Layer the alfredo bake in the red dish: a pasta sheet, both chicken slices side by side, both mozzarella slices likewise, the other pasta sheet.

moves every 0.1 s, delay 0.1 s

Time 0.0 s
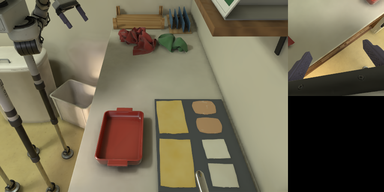C540 R423608519554577467456493410110e347627584

hold
B501498497
B504493490
B507486479
B510479469
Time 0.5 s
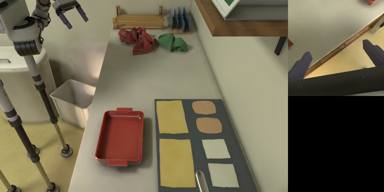C540 R425608513554577465454492412110e350627580

B513472459
B516467452
B518462445
B519459441
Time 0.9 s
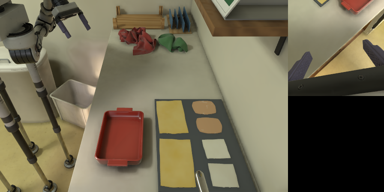C540 R431608483548577459442493419110e366627560

B520457438
B520457437
B520458437
B519459440
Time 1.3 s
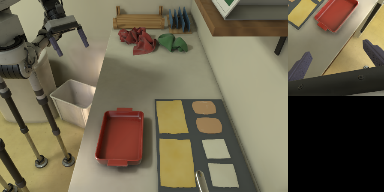C540 R433608442540577451429493430110e383627529

B517462445
B515467452
B513473460
B511479469
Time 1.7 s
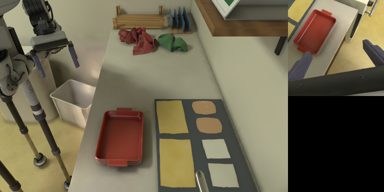C540 R429608409533577446419493441110e392627503

B507486479
B504493489
hold
hold
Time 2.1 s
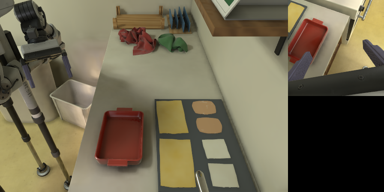C540 R427608400530577444417493445110e394627495

hold
hold
R511506500500497500496
R525513501500493500488
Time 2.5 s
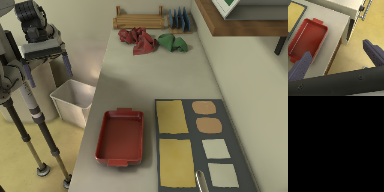C540 R429609401531577445418493443110e394627496

R538519501501489499500
R546523501501486499480
R550525501501485499500
R552526501501484499488
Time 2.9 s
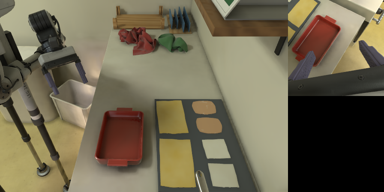C540 R447618401541578452429494430090e396630494

R552526502501484498500
R553526502501484498492
R553526502501484498500
R553526502501484499492
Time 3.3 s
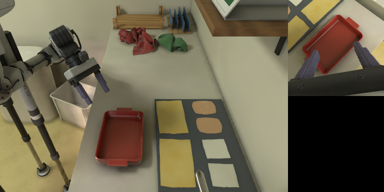C540 R469629402551578464447496416075e402631492

R552526502501484499500
R552526502501484498492
R552526502501483498500
R552527502501483499492
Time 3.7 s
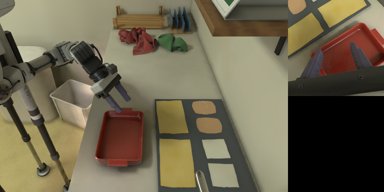C540 R490640403559578477467497406059e411631487

R552527502501484499500
R552526502501484498493
R552526502501484498500
R551527502501485499497
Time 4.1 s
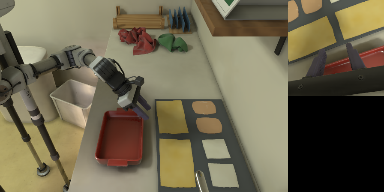C540 R511651404563577492489499401044e423632479

R549527502501488499500
R546525501501492499500
R536520501
R525514501500499499500
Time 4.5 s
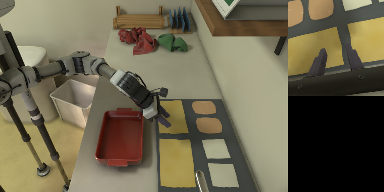C540 R530662405563577501501500400041e432634470

R513508501
hold
hold
hold
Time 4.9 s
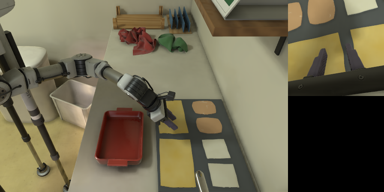C540 R533664405564577501502500400041e433635468

R503508505500499500500
R505516509
R505521508500499500500
R502519505
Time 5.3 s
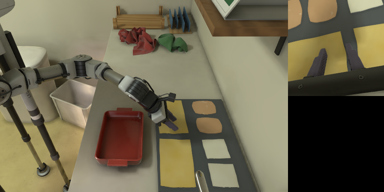C540 R534669408564577502503500400041e432638469

R500517502
R500513501
R500508500
R500506500
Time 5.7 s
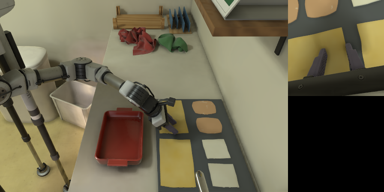C540 R534673408565576502503500400041e431641469

hold
hold
R500505500500500501490
R500505500500500501490
R500505500500500501490
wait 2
R500505500500500501490
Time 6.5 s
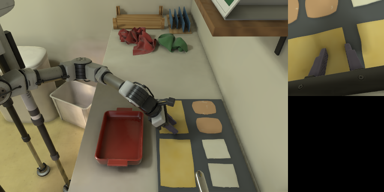C540 R534673408565576502503500400031e431641469

R500504500500500501490
R500504500500500501490
hold
R501503500500500501490
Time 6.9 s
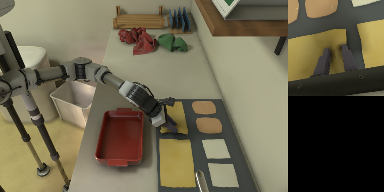C540 R534673408565576502503500400022e431641469

R501503500500499501490
R500503500500499501494
R500503500500500501494
hold
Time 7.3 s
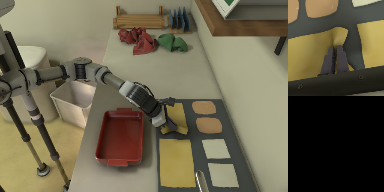C540 R534673408564576502503500400004e431640469

hold
hold
R500492503
R500478506
R500461509
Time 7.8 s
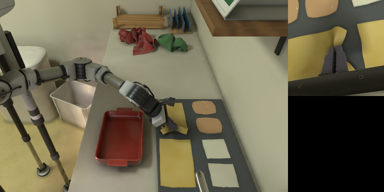C540 R534671409564577502503500400004e431638469

R500452511
R500447512
R500446513
R500446513
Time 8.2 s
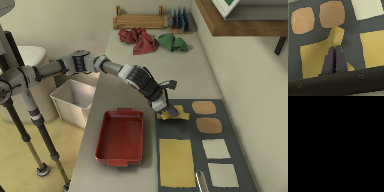C540 R534651413564577502503500400004e431628471

R498446513
R491450515
R482456517500501500500
R468471520500502500500
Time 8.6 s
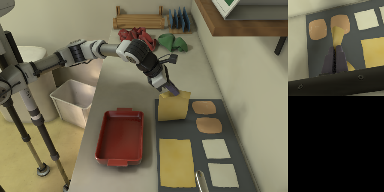C540 R532630419564577501503500400004e429617474

R456485521500502500500
R450496522500502501500
R448500521500503501500
R448504519500503501500
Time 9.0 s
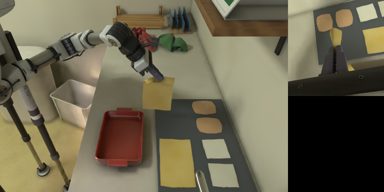C540 R514624428564577499500500400004e414618486

R448507516500502501500
R449512511
R453517507500501501500
R464517504
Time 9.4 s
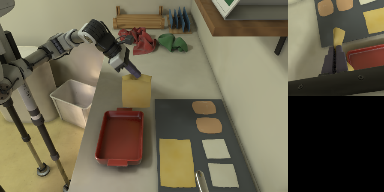C540 R492627434564577498497500400004e398625494

R475513502
R487508500
hold
hold
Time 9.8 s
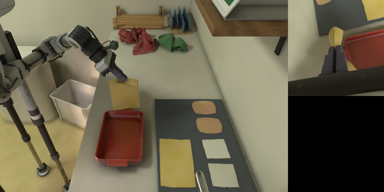C540 R483631434563577498496500400004e393628496

hold
hold
hold
hold
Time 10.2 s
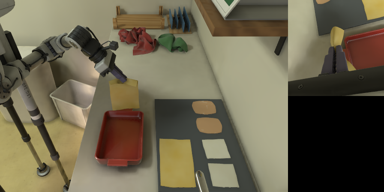C540 R483631434563577498496500400004e393628496

hold
hold
hold
hold
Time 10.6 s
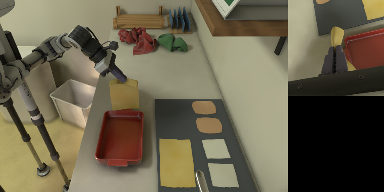C540 R483631434563577498496500400004e393628496

hold
hold
hold
hold
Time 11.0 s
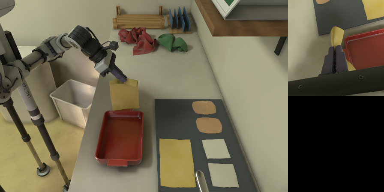C540 R483631434563577498496500400004e393628496

hold
hold
R499502489
R499504478
R499507467
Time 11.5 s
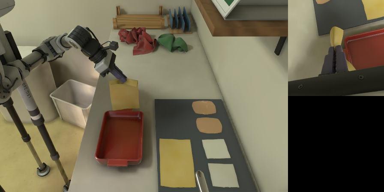C540 R483632431563577498496500400004e396627495

R498510462
R498514460
R498518461
R498523464
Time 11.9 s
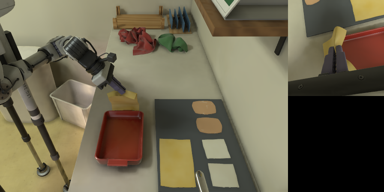C540 R483637416563578498496500400004e407625490

R498527466
R498529467
R498529467
R499528468
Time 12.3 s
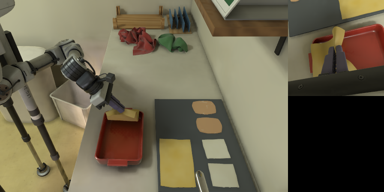C540 R482648402563578498497500400004e417628484

R499528468
R498529468
R498528470
R499522476
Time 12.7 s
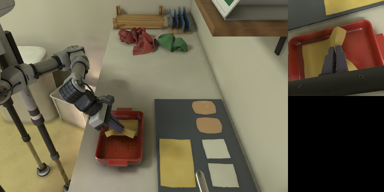C540 R482660388563578498497500400004e427632475

R499516483500500500536
R499509491
hold
hold
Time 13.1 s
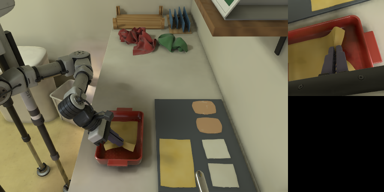C540 R481666382563578498497500400004e430634472

hold
hold
hold
hold
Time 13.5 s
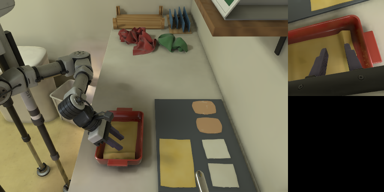C540 R481666382563578498497500400040e430634472

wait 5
R501500501
hold
hold
hold
R496489500
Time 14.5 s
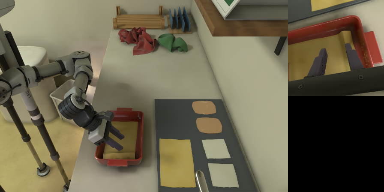C540 R482666383563578498497500400040e430634472

R495477501
R504469506
R519469512
R535480516500500499500
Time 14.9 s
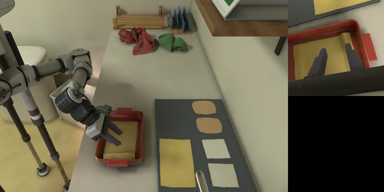C540 R482656384563577498496500400040e430629473

R546494517
R551502518
R552504519500501499500
R552504519
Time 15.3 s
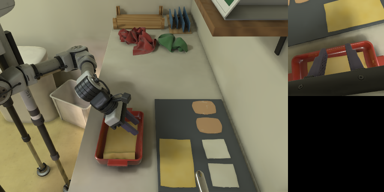C540 R501653391564577498496500400040e429629474

R552504519
R552503518
R552503518500500498500
R552503518
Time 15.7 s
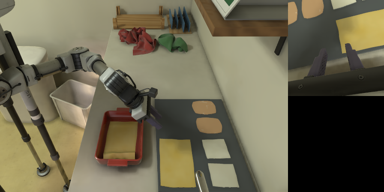C540 R523655399564577497496500400040e432629471

R552504518
R552504518500501499500
R552504518500501498500
R552504518
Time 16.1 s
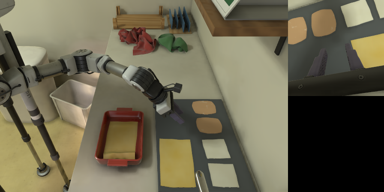C540 R544656407565576497495500400040e437629464

R552505518
R549510517
R544515516
R533515512500500499500
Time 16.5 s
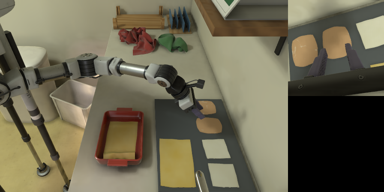C540 R565659415565576497495500400040e445628452

R522513508
R511508504
hold
hold
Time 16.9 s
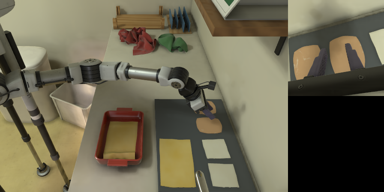C540 R573663418566575496495500400040e448629446

R500500500
R500502500
R500509500
R500516501
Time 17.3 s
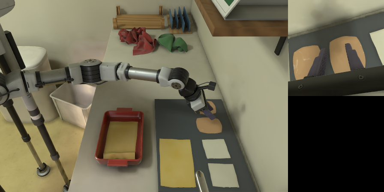C540 R572665418566575497495500400040e448630447

R500520501500499500500
R500519501
R499517500
R500513500500500500489
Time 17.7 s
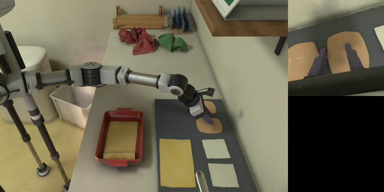C540 R572673418566575497496500400040e447634446

R500507500
R500505500500500500490
R500506500
R500506501500500501490
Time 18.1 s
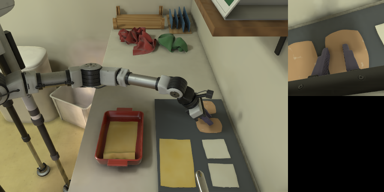C540 R572673418567574497496500400029e447635447

R500506501500500501490
R500505500500500501490
hold
R500504500501500501490
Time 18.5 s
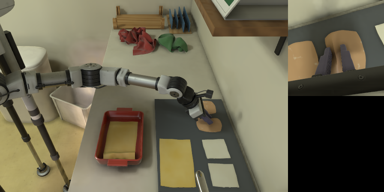C540 R572673418567574496495499400020e447635447

R500504501501500501490
R500504501500499501493
R500504501500499501495
R500504501500500501495
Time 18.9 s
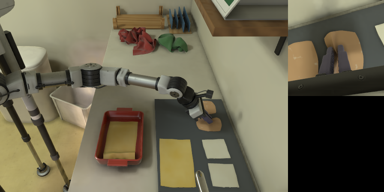C540 R572673418567574497496499400008e447634447

hold
hold
R500504500
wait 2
R500493498
R500480496
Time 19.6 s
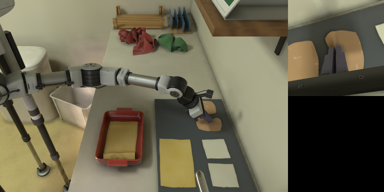C540 R572673418566575497496500400003e447634447

R500462493
R497453492
R487453487
R476462483
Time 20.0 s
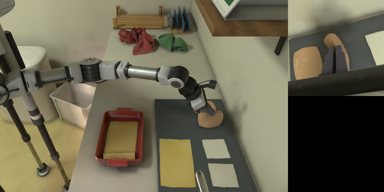C540 R570655414566575497496499400003e447626447

R464477480501500501500
R455490478
R451499477500500502500
R450502477
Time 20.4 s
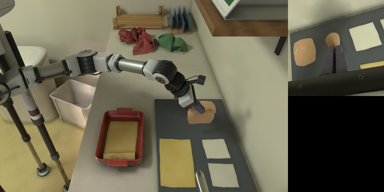C540 R553649405566575497496500400003e442624458

R450502477500500502500
R450502477
R450502477500499502500
R450502476
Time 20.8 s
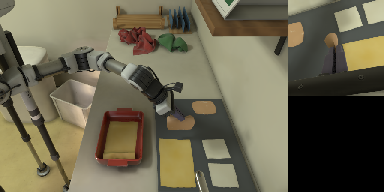C540 R533649396565576498496500400003e437624464

R450502476500500502500
R450502477
R450501477500500502500
R450501477500500502500
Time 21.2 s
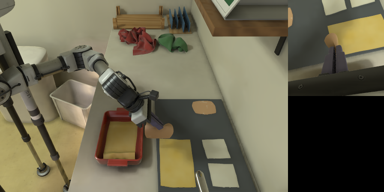C540 R512650386564577498496500400003e436624467

R450501476500500502500
R451502477500500502500
R453501477500500502500
R456501479500500502500
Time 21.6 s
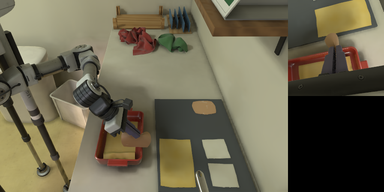C540 R492650376562578498496500400003e437623464

R465501483
R475501489
R487501494
hold
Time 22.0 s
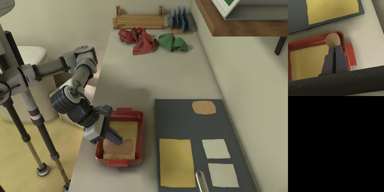C540 R481650371561579498496500400003e440622461

hold
R500500500
hold
hold
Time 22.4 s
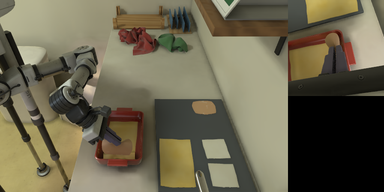C540 R481650371561579498496500400003e440622461

hold
hold
hold
hold
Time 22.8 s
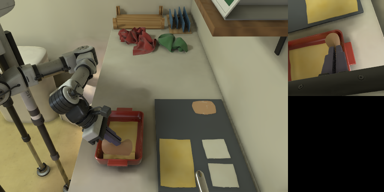C540 R481650371561579498496500400003e440622461

hold
hold
hold
hold
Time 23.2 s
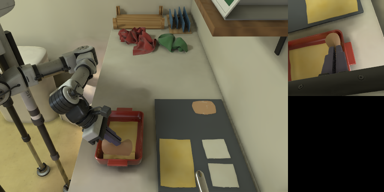C540 R481650371561579498496500400003e440622461

R500510503
R501521508500499500500
R501526513
R501524517
